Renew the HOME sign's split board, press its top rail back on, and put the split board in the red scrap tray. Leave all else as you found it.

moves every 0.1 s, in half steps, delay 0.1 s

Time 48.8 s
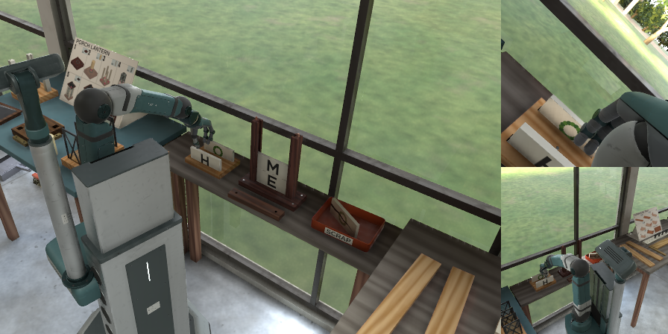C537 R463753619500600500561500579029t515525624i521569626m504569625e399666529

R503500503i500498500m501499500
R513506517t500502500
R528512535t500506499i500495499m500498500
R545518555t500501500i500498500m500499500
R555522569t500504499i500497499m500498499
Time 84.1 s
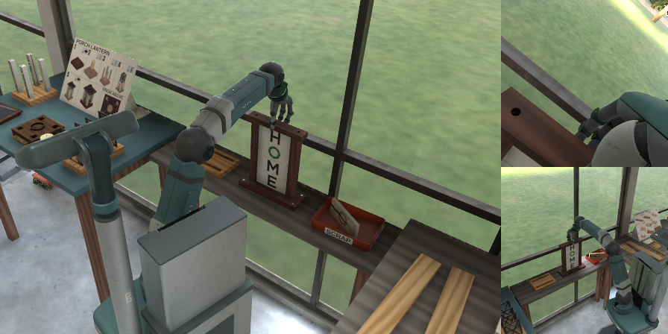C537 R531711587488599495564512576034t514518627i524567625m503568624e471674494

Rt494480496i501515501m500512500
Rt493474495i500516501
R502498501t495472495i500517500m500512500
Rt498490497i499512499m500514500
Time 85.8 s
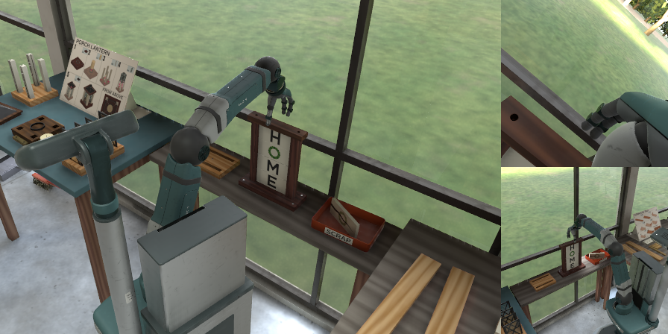C537 R528700583496600501561502579082t515498624i521596626m504595626e465669485

R438452420
R445464431500500500500
R460474449
R479488474
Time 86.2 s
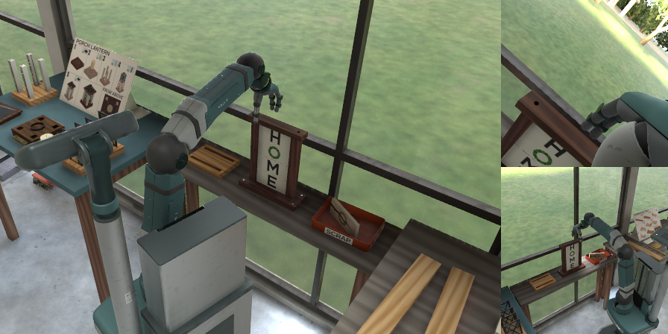C537 R517691568498600503560499580083t515498624i521596626m504595626e455666471

hold
hold
hold
hold
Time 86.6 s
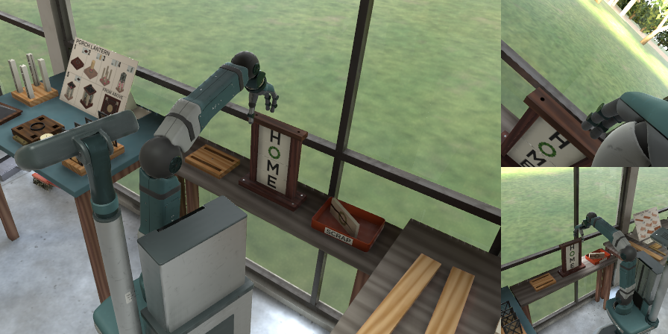C537 R515690566498600502560500580083t515498624i521596626m504595626e454666470

hold
hold
hold
hold
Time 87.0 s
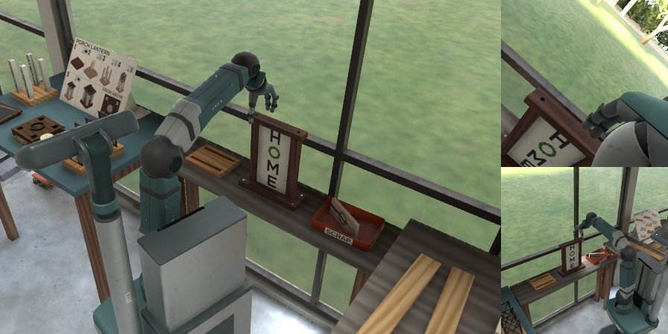C537 R515690566498600502560500580083t515498624i521596626m504595626e454666470

hold
hold
hold
hold
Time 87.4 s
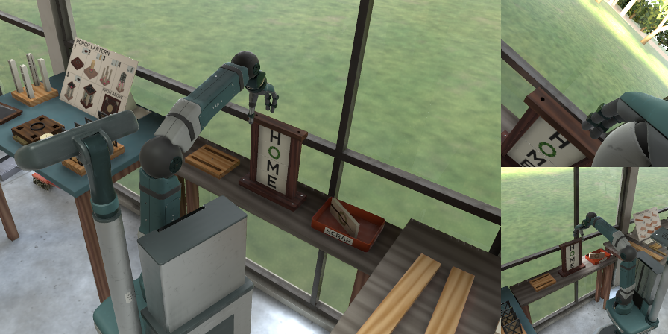C537 R515690566498600502560500580083t515498624i521596626m504595626e454666470

done
